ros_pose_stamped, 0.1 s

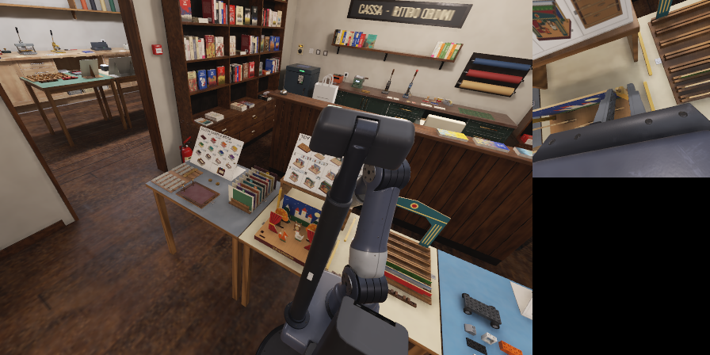R 451 172 193, 61 -3 -79, -4 -100 0, 24. Base. Camera -453 137 972, 73 36 -58, 49 -87 9
pose: {position: {x: 0.4505, y: 0.1719, z: 0.1933}, orientation: {x: 0.946, y: -0.018, z: 0.324, w: 0.007}}
gripper: {position: 0.0237}
base: {forward: 0.0000, left: 0.0000, turn_left: 0.000}

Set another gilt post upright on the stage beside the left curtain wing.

pose: {position: {x: 0.4686, y: 0.1695, z: 0.2080}, orientation: {x: 0.949, y: -0.021, z: 0.314, w: 0.004}}
